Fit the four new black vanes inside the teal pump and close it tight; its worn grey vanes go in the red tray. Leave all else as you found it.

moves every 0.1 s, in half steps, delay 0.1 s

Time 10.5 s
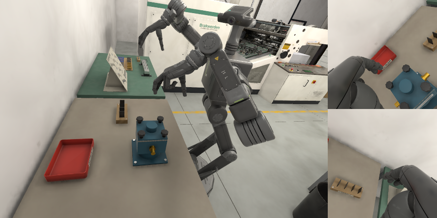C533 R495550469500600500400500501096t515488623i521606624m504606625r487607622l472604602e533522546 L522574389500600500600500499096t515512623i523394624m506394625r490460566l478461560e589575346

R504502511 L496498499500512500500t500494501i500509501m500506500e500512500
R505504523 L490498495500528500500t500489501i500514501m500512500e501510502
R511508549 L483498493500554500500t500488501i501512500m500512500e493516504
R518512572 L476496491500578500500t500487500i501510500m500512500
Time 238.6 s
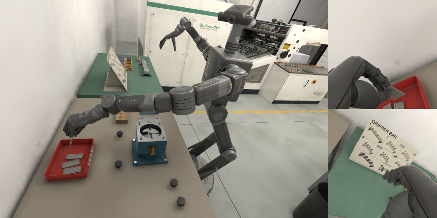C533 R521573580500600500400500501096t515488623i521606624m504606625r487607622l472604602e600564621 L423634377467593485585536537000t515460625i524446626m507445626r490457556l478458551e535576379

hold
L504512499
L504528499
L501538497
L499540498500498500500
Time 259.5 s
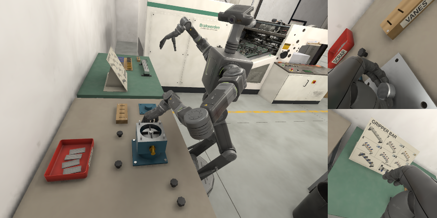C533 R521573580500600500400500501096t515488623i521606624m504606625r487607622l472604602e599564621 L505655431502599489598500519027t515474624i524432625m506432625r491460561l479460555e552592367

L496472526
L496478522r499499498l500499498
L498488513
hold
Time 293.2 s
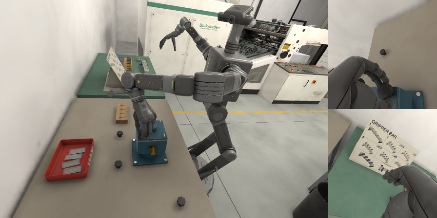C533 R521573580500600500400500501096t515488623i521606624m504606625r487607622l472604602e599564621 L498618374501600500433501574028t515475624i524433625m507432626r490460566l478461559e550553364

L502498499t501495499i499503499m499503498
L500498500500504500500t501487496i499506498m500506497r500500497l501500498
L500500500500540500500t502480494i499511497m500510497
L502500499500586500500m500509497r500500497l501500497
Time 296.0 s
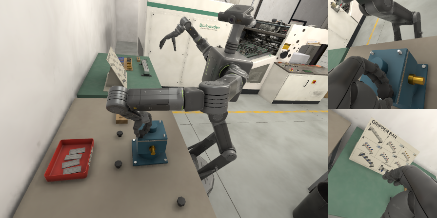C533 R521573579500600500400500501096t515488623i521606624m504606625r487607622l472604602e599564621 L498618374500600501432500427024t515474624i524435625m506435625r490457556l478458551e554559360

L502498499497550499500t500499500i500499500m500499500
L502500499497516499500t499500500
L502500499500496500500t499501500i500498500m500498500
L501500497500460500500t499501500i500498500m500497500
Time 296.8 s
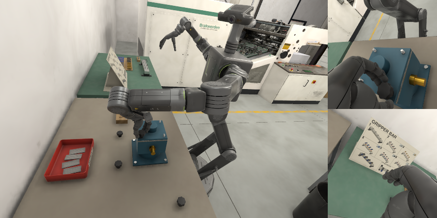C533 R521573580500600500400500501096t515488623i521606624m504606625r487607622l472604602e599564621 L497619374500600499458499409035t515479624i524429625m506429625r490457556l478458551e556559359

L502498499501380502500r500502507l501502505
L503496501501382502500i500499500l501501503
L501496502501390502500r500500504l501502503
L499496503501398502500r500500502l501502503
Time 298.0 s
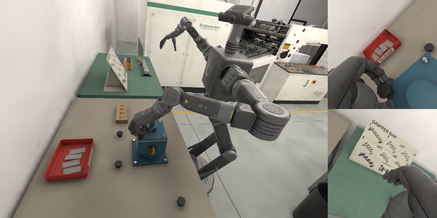C533 R522572579500600500400500501096t515488623i521606624m504606625r487607622l472604602e599564621 L498618374500600500599500514036t515479624i524427625m506428625r490459566l479461559e595566345

Re502500499 L496498499500404500500e434472510
L497500499500394500500
L497498499498386501500
L498502501499382498500e391466539
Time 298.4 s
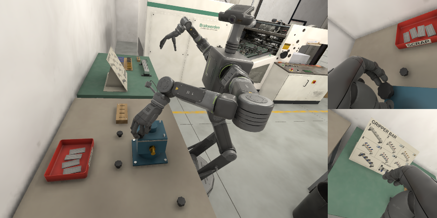C533 R521572580500600500400500501096t515488623i521606624m504606625r487607622l472604602e599564621 L498618374499600501563500577036t515479624i524427625m506428625r490459566l479461559e582561347

L498500501499380498500
L499498498499380498500e403482551
L500500500501380497500t500495500i500505500m500505500
L502500499501380497500e430482549
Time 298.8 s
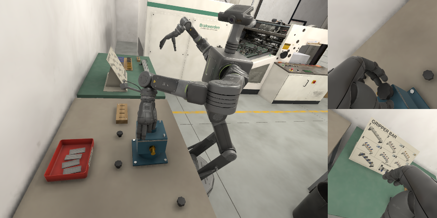C533 R521573580500600500400500501096t515488623i521606624m504606625r487607622l472604602e599564621 L498618374499600500480500598036t515479624i524428625m506428625r490459566l479461559e560556356

L502498499499406498500t500495500i500505500m500505500e450472541
L500494500499454498500t500501500i500505500m500505500
Lt500501500i500506500m500501500
Lt501496499i499502499m500502499
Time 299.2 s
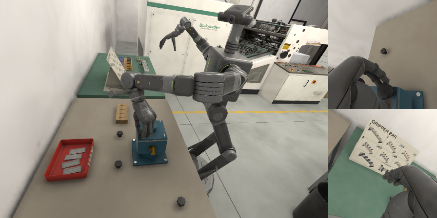C533 R521573580500600500400500501096t515488623i521606624m504606625r487607622l472604602e599564621 L498618374501600500432501574028t514476625i524433626m506433626r490459566l479461559e550553364

Lt501487497i499505498m500505498r500500498l500499499
L500498500500526500500t502480495i498508497m500509497r500500497l501500497
L500498500500574500500t501484496i499507498m500507497r500500497l501499497e533490477
L502498499501608502500i499508498r500500497
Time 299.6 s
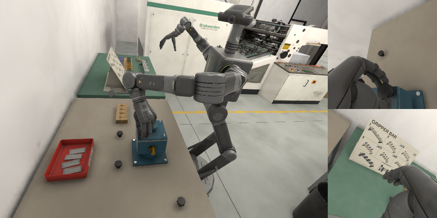C533 R521573580500600500400500501096t515488623i521606624m504606625r487607622l472604602e599564621 L498618374501600500444500583025t515473624i524434625m506434625r490459564l479461557e550553364

L502498499501620502500t501484496i499509498m500508497r500500497l501500498e574496454
L502498499500620500500t501482495i499510497m500509497r500500497l500500498
L500500500500618500500t502480494i498511497m500510497r500500497l500500498
L500500500500618500500l500500498
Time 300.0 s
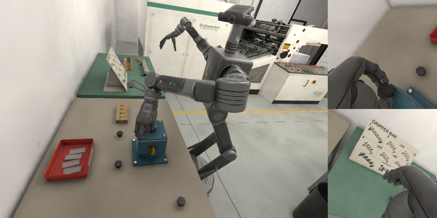C533 R521573580500600500400500501096t515488623i521606624m504606625r487607622l472604602e599564621 L498619374500600500529500596024t515473624i524434625m506434625r490459560l479460554e565552354

L500498500500616500500m499510496r500499497l500499498
L500498500500610500500t501480494i499511497l500499498
L500500500500598500500
L500500500500590500500r500499498l500499499
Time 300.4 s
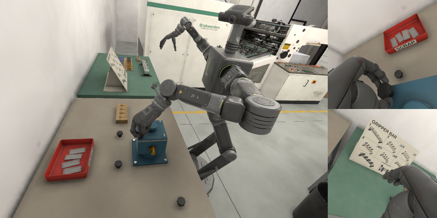C533 R521572579500600500400500501096t515488623i521606624m504606625r487607622l472604602e599564621 L498619374501600500590500543024t515473624i524434625m506434625r490458557l479459552e587562346

L501498502502586499500
L500498500502584499500
L500500500502580499500
L500498500502578499500
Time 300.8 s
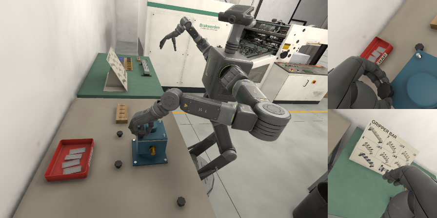C533 R521572579500600500400500501096t515488623i521606624m504606625r487607622l472604602e599564621 L498619374500600499598500481024t515473624i524434625m506434625r490458556l478459551e595566345

L500498500500580500500
L500498500500580500500
L502498499500588500500
L502498499500598500500
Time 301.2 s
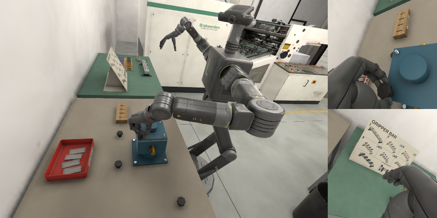C533 R521573579500600500400500501096t515488623i521606624m504606625r487607622l472604602e599564621 L498619374500600500570500429024t515473624i524434625m506434625r490458556l478459551e590564346

L500500500500606500500
L501500502500614500500
L503500501500618500500
L502500499500620500500
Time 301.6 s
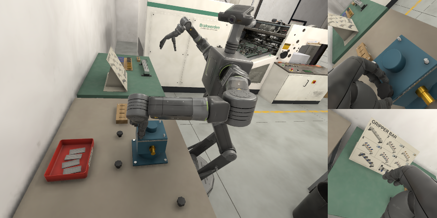C533 R521573579500600500400500501096t515488623i521606624m504606625r487607622l472604602e599564621 L498619374499600500497500400024t514473624i524434625m505434625r490458556l478459551e571561351

L502500499497622499500e405488557
L503498501497620499500
L502498499499600498500t500489497i499506498m500505498e442490543
L502498499500560500500t500499500i500501500m500501500
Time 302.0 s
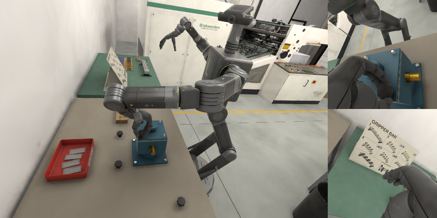C533 R521573580500600500400500501096t515488623i521606624m504606625r487607622l472604602e599564621 L498619374500600500421500438024t515473624i524434625m505435625r490458556l478459551e552559362

Lt500501500i500499500m500499500
L502498499498498501500t500501500i500498500m500498500
L502500499500470500500t500501500i500498500m500497500
L502500499500426500500t500502500i500497500m500497500e533504473
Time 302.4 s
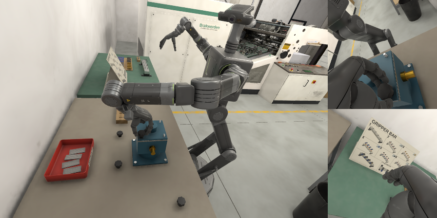C533 R521573580500600500400500501096t515488623i521606624m504606625r487607622l472604602e600564621 L498619374500600500414500449029t515476624i524432625m505432625r490458556l478459551e548558364

L501500497500394500500t500504500i500495500m500496500r500502502l500501502
L503498497500380500500r500502506l501502505
L504496499501380502500t500502500i499498500m501498500l500501504e598504444
L502496499501378502500
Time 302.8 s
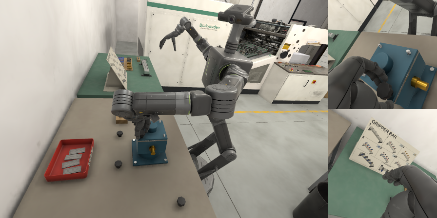C533 R521573580500600500400500501096t515488623i521606624m504606625r487607622l472604602e600564621 L498619374500600499474499403037t515479624i524427626m506428625r490460560l479460554e560560356

L503496501501382502500r500500502l500500502
L501498502501388502500r500500502
L499496504501394502500r500500502
L499496504501406502500r500500502l500500502
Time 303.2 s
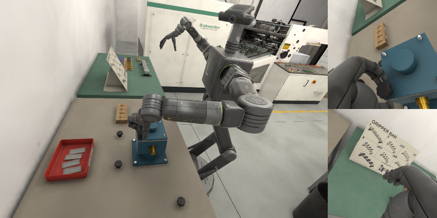C533 R521572579500600500400500501096t515488623i521606624m504606625r487607622l472604602e600564621 L498619374501600499556499417037t514479624i523427626m506428625r490460563l478460557e582562347

L499496503501416504500r500500502
L498498501501420502500r500500502
L501500502502420499500l501500501
L501500502502420499500l501501501
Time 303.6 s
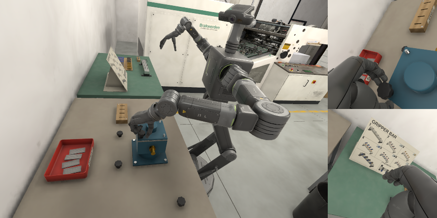C533 R522572579500600500400500501096t515488623i521606624m504606625r487607622l472604602e600564621 L498619374500600499594500466037t514480624i523427626m506428625r490460566l478460559e594566345

L498498501500418500500
L497498499500416500500
L496500501500412500500
Re500502500 L496500501500406500500e438478509
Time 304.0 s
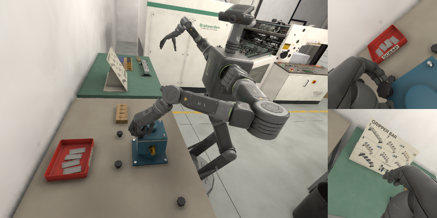C533 R522572580500600500400500501096t515488623i521606624m504606625r487607622l472604602e600564621 L498619374500600500596500526037t514480624i523427626m506428625r490460566l479461560e594566345

L496498499500396500500
L497496497497386499500
L497500499499380498500e385462540
L498500501499380498500
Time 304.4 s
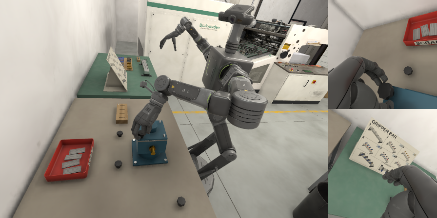C533 R521572580500600500400500501096t515488623i521606624m504606625r487607622l472604602e600564621 L498619374500600501549500587037t514480624i523427626m506428625r490460566l479461560e577560349

L500498500499378498500
L503500501499378498500t501495500i500505500m500504500e413492550
L502500499501380496500m500505500e424476553
L500498500501398497500t500495500i500506500m500505500e443474545
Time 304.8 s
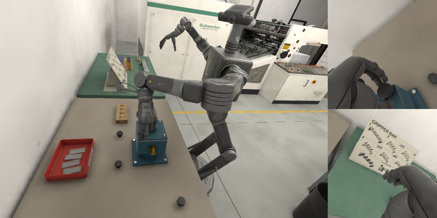C533 R521573580500600500400500501096t515488623i521606624m504606625r487607622l472604602e599564621 L498619374499600500463500593032t515477624i523430626m506430625r490460566l479461560e557556358

L500496500500444500500t500501500i500506500m500505500
L502498499t500499500i500501500m500501500
Lt501490498i499504498m500504498r500500499l500499499
L501498502500500500500t502482495i499508497m499507497r500500497l500500497
